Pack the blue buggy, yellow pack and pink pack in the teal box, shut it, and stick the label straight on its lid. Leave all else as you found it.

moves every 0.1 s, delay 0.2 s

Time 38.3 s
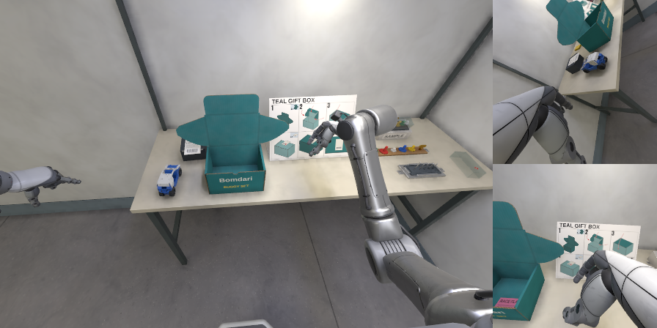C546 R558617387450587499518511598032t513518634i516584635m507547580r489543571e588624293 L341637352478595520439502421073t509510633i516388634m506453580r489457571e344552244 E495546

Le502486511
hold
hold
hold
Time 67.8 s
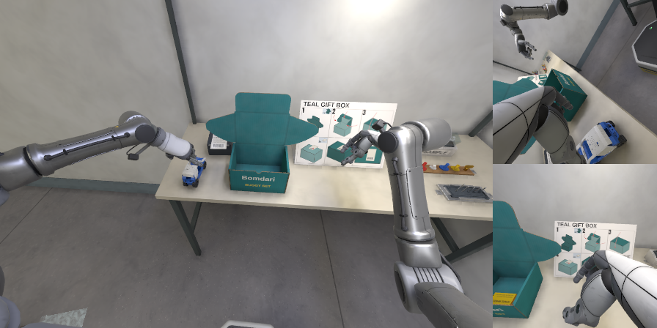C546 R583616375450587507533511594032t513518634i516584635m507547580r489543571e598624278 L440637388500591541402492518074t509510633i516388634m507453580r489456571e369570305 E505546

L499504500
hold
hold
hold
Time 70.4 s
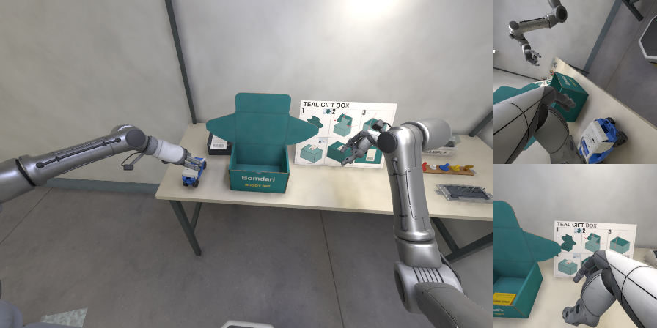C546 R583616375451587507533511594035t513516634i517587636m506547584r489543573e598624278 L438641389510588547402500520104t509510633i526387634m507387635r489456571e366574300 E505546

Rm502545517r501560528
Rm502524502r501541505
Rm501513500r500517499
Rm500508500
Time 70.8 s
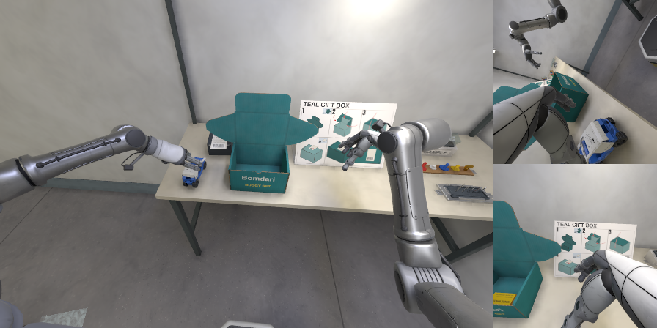C546 R583616375450587507533511594098t509491633i525612635m506600636r488596633e598624278 L438641389510588547402500520104t509510633i526387634m507387635r489456571e366574300 E505546

Rr500503499 L501502499t501494501i500507501m500505500
L501509501t501492501i500508501m500506500
L501518505i500507501m500506501
L502527508t501496500i500505500m500506500
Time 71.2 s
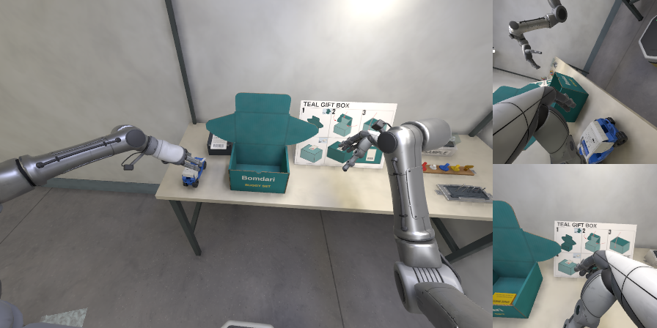C546 R583616375451587507533511594104t509490633i525612635m507612636r489613632e598624278 L438642389510588547402500520103t509509633i526390635m507389635r489456571e366574300 E505546

L503530509501501500500t501496500i500504500m500505500
L502527507t501496500i500504500m500505500
L502520505t501495500i500504500m500505500
L501515503t501495500i500504500m500505500
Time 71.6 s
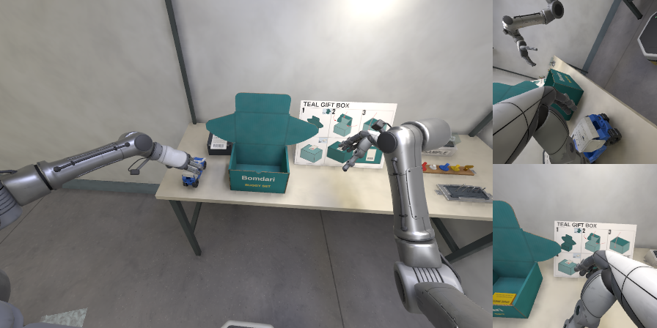C546 R583616375451587507533511594104t509490633i525612635m507612636r489613631e598624278 L439652392510588547402500521086t510500634i525399636m507397635r489456571e371581302 E505546

L501510501t501495500i500504500m500505500
Lt501495500i500504500m500505500
Lt501495500i500504500m500505500
Lt501495500i500504500m500505500
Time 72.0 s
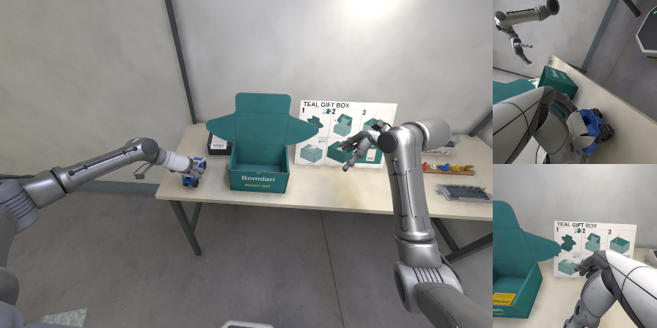C546 R583616375451587507533511594104t509490633i525612635m507612636r489613631e598624278 L439659394511587547402500521075t511494634i525404636m507403635r489456571e374586303 E505546

Lt501496500i500504500m500505500
Lt501496500i500504500m500505500
Lt501496500i500505500m500505500
Lt500501500i500505500m500499500
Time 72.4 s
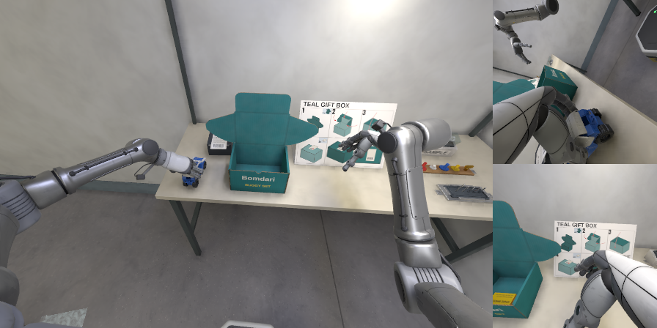C546 R583616375450587507533511594104t509490633i525612635m507612636r489613631e598624278 L439659394510587548402500521063t512488634i525409636m507410635r489456571e374586303 E505546

Lt500499500i501500500m500501500
Lt501487499i500504499m500505499r500500499
Lt502475497i499509499m500511498r500500497
Lt502470495i498514499m500514497
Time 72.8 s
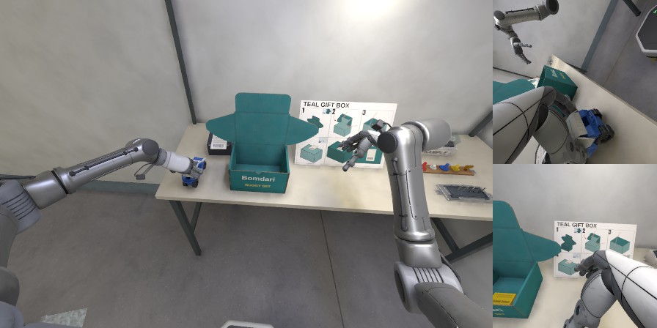C546 R583616375450587507533511594104t509490633i525612635m507612636r489613631e598624278 L439659394510587548402500521061t512489634i526412636m507411635r489456571e374586303 E505546

Lt502471495m500515497r500500497
Lt502471494i499516498m499516496r500500497
Lt502470494r500500497
L500496499t502470494r500499497
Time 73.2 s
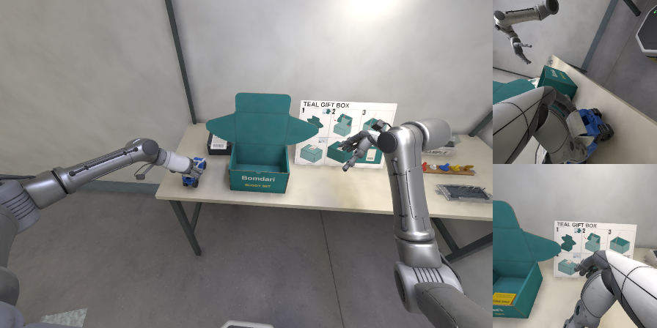C546 R583616375451587507533511594104t509490633i525612635m507612636r489613631e598624278 L439659394510587548402500521057t513485634i525412636m507412635r489456568e374586303 E505546

L500489498t502470494r500499497
L501479496500498500500t502470494m500515497r500499497
L502470494500495500500t502470494r500499497e489482498
L507464490501490499500t502470494e485478494
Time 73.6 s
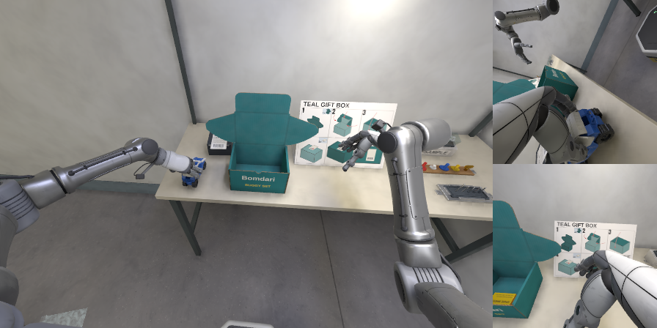C546 R583616375450587507533511594104t509490633i525612635m507612636r489613631e598624278 L439658394510587548402500521056t513486634i526413636m506413635r489455564e374585303 E505546

L517459484502485498500t502470494i498515498r500499499e483480489
L527458479502481497500t502470494r500499499e487494486
L535458477502479497500t502470494
L541461480503478496500t502470494
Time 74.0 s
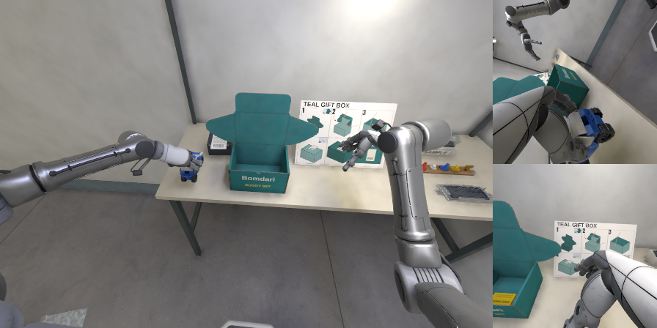C546 R583616375450587507533511594104t509490633i525612635m507612636r489613631e598624278 L442645391504587549400501508056t513486634i526413636m507413635r489454561e367577300 E505546

L544463483504477496500t502470494
L546466487504476496500t502470494
L547467491503476497500t502470494
L551470495503475497500t502470494
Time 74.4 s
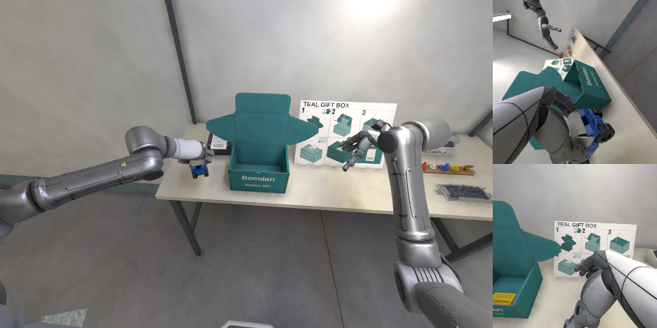C546 R583616375450587507533511594104t509490633i525612635m507612636r489613631e598624278 L456628383492586551403505477056t513486634i526413636m507413635r489453560e369586296 E505546

L553473498503474497500t502470494
L555478502503474497500t502470494
L556482507503474497500t502470494
L556486512503473498500t502470494
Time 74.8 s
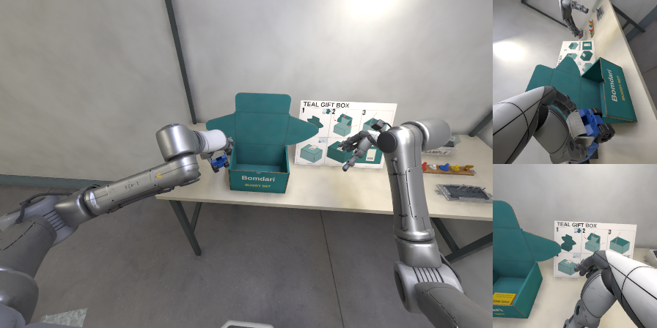C546 R583616375451587507533511594104t509490633i525612635m507612636r489613631e598624278 L475616381479585549417511446056t513486634i526413636m507413635r489453560e389601306 E505546

L555490517503473498500t502470494
L554496521503473498500t502470494
L552501524503474498500t502470494
L548507526503475498500t502470494
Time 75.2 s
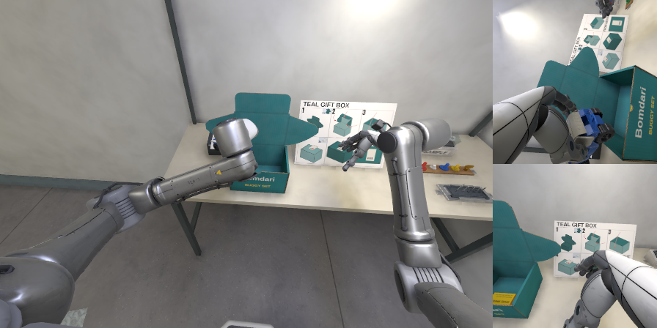C546 R582616375451587507533511594104t509490633i525612635m507612636r489613631e597624278 L497610385466584542443517419056t513486634i526413636m507413635r489453560e423607319 E505546

L542513527503475497500t502470494e571481506
L531516523503479498500t502470494
L517514515503485499500t502470494
L506510507502491499500t502470494
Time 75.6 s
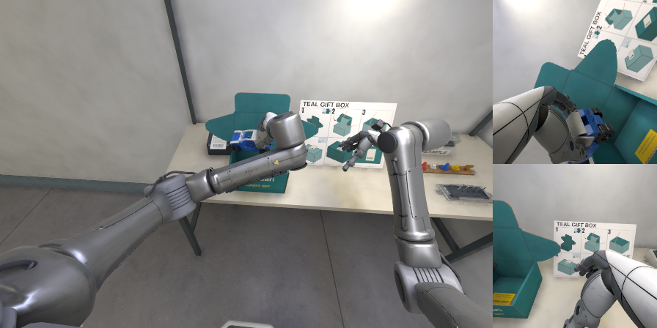C546 R582616375450587507533511594104t509490633i525612635m507612636r489613631e597624278 L516613396456585530477521405056t513486634i526413636m507413635r489453560e454601323 E505546

L500505501t502470494
Lt502470494
Lt502470494
L499500499t502470494
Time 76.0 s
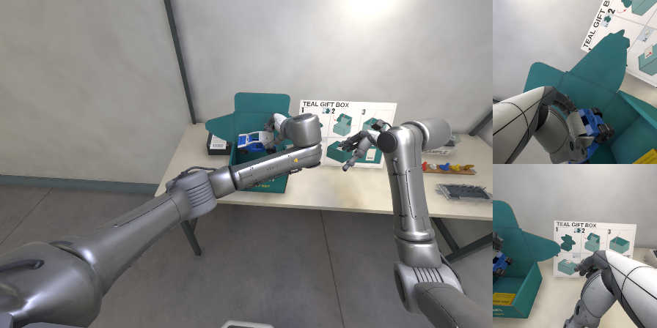C546 R582616375450587507533511594104t509490633i525612635m507612636r489613631e597624278 L520617400453585525493524403056t513486634i526413636m507413635r489453560e465598322 E505546

Lt502470494
Lt502470494
L498500499t502470494
L497500499t502470494
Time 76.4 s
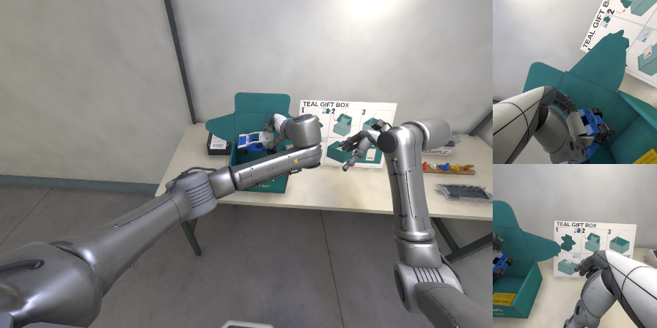C546 R582616375450587507533511594104t509490633i525612635m507612636r489613631e597624278 L520617400453585525492524403056t513486634i526413636m507413635r489453560e465598322 E505546

Lt502470494
Lt502470494
Lt502470494
L499499499t502470494
L499504500t502470494
L499511502499500500500t502470494
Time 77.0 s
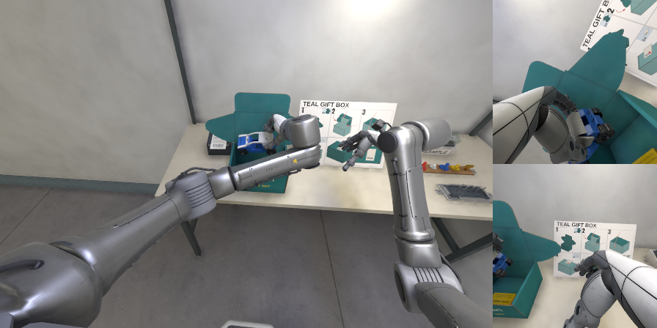C546 R582616375450587507533511594104t509490633i525612635m507612636r489613631e597624278 L520618400453585525492524403056t513486634i526413636m507413635r489453560e465599322 E505546

L500523504t502470494
L500533505498500500500t502470494
L500539505498500500500t502470494i498516498m500514497
L499541505t502470494
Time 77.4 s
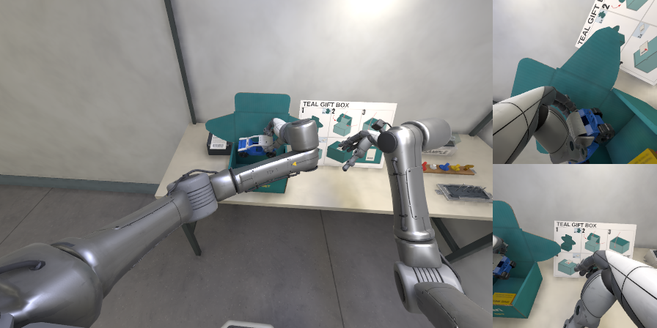C546 R582616375450587507533511594104t509490633i525612635m507612636r489613631e597624278 L521625402453585524492523403056t513486634i526413636m507413635r489453560e466600321 E505546

L499542505499500500500t502470494e508502495
L499540504t502470494e505497500
L499535503499501499500t502470494e505495502
L499529502t502470494e505495501
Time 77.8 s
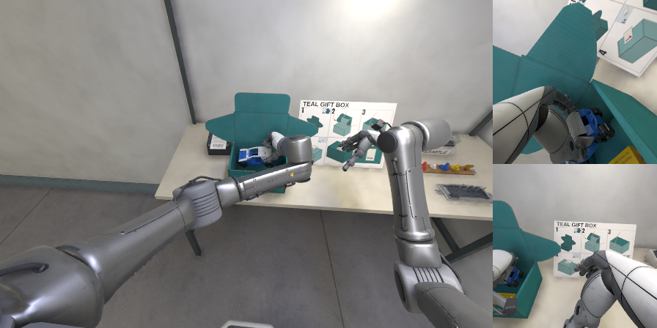C546 R582616375450587507533511594104t509490633i525612635m507612636r489613631e597624278 L521642404452585521492520402056t513486634i526413636m507413635r489453560e469602318 E505546

L499522501t502470494e505495501
L499517500500500499500t502470494e506494502
L499512500t502470494e506495502
L499507500t502470494e506496501
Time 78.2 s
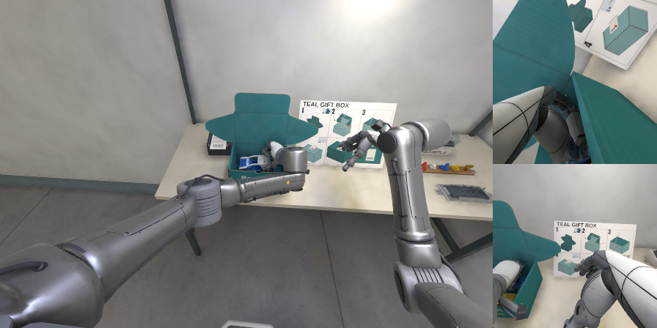C546 R582616375450587507533511594104t509490633i525612635m507612636r489613631e597624278 L521654405452585521492519402056t513486634i526413636m507413635r489453560e470601319 E505546

Lt502470494
L499500499t502470494
Lt502470494
Lt502470494i497516498
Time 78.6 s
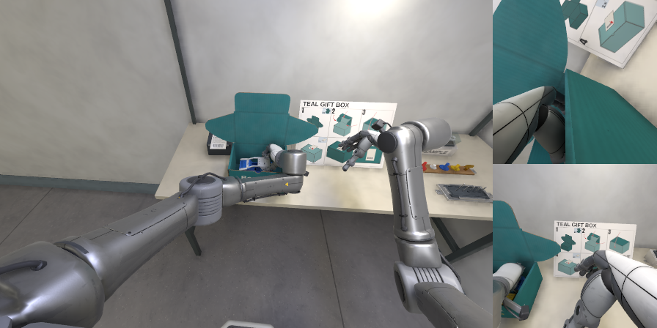C546 R582616375450587507533511594104t509490633i525612635m507612636r489613631e597624278 L521657406453586521492519402056t513486634i526413636m507413635r489453560e471599319 E505546

Lt502470494
Lt502470494
L498498498t502470494
Lt502470494
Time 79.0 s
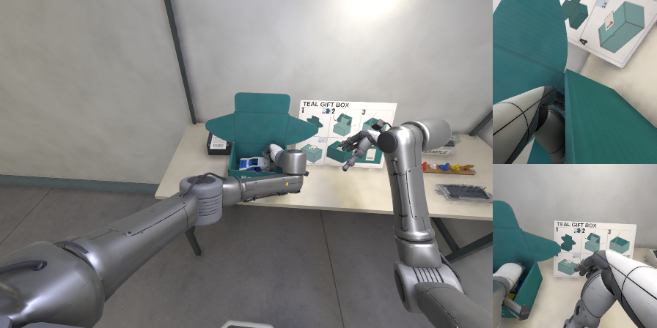C546 R582616375450587507533511594104t509490633i525612635m507612636r489613631e597624278 L521657406453586521492519402056t513486634i525413636m507413635r489453560e471599320 E505546

Lt502470494
Lt502470494
Lt502470494
Lt502470494
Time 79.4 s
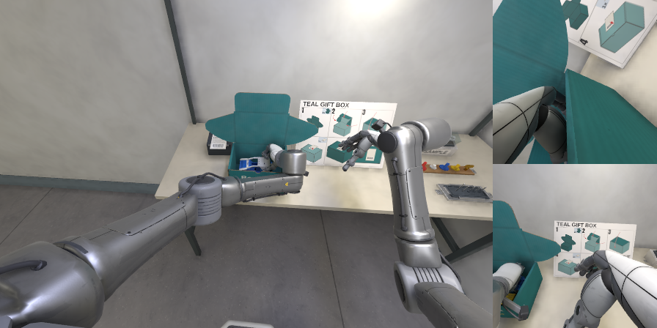C546 R582616375450587507533511594104t509490633i525612635m507612636r489613631e597624278 L521657406453586521492519402056t513486634i525413636m507413635r489453560e471599320 E505546

Lt500485498i499508499m500507499
Lt500499500i500501500m500501500
Lt500501500i500499500m500499500
hold
Lt500499500i500499500m500499500
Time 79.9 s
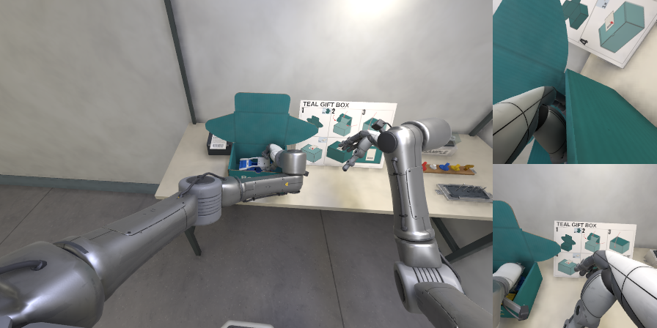C546 R582616375450587507533511594104t509490633i525612635m507612636r489613631e597624278 L521657406453586521492519402059t512488634i525412636m507413635r489453560e471599320 E505546

Lt500501500i500499500m500499500
Lt500503500i500496500m500496500
Lm500496500
Li500498500m500496500
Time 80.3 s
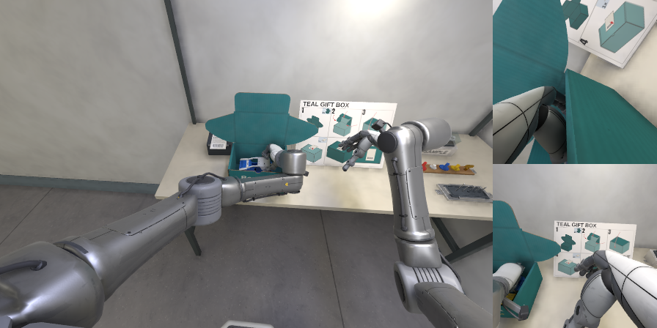C546 R582616375450587507533511594104t509490633i525612635m507612636r489613631e597624278 L521657406453586521492519402062t512489634i525410636m507411635r489453560e471599320 E505546

Li500501500
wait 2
Rt501506501i500497501m500497500r500496500 L498492498
Rt502510501i500493501m500493500r500492500 L498484497
Rt502512501i500490501m500491500r500490500 L498472496m500501500r500501503
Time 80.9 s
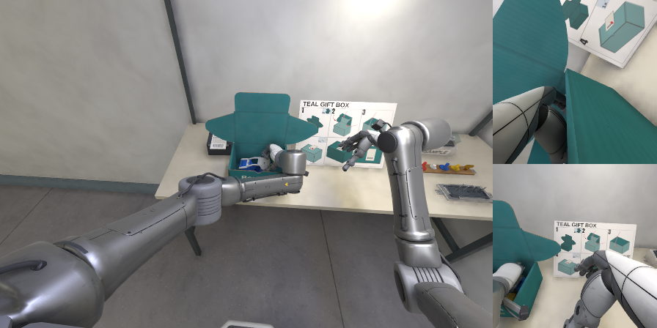C546 R582616375450587507533511594104t509490633i525612635m507612636r489613631e597624278 L521657406453586521492519402067t512491634i525408636m507407635r489453560e470599320 E505546

Rt502511500i500490499m500490500r500490500 L498461495501500500500t500499500m500502500r500503506
Rt502510500i500491499m500490500r500490500 L499451493r500503507
Rt502510500i500492500m500489500r500490500 L499445492502500500500r500501507e489483514
Rt502510500i500491500m500489500r500490500 L499443491e491481514
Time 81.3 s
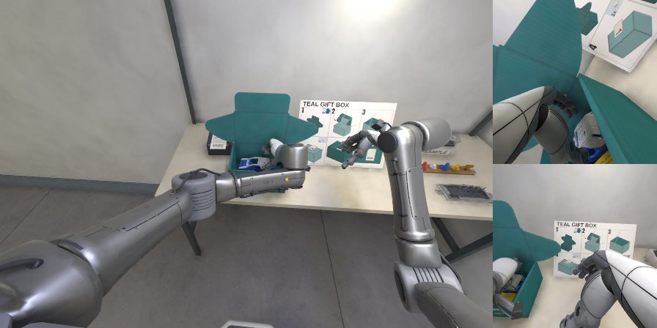C546 R582616375450586507533511594082t511504634i525601636m507602636r489602631e597624278 L521647405453586521492520402066t512491634i525409636m507408635r489455563e466598322 E505546

R498499499t502510500i500490500m500489500r500489500 L498444490502500499500r500500503e491482512
R494501501t502509500i500490500m500490500r500489500 L495448485502504494500e478491510
R487504503t501509500i500490500m500490500r500489500 L492450480502509487500e463499507
R475508508t501508500i500489500m500490500r500490500 L486451475502512483500e453505503
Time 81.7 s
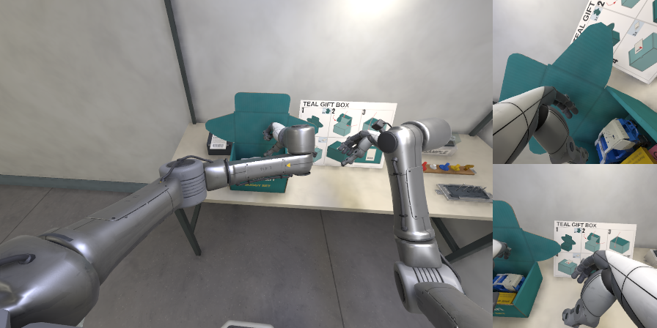C546 R582616375450586507533511594056t513516634i525589636m506588636r489588631e597624278 L521625401455586524492523403065t512490634i525409636m507408635r489456570e460592328 E505546

R464511512t500502500i500494500m500494500r500495500 L483448475504512481500e453505500
R457514516t500502500i500495500m500496500r500497500 L482448483506511482500e458502500
R454515517 L483449494507509484500e466497501
R454516518t501509498i499494499m500497499 L485452510507505487500e476491503
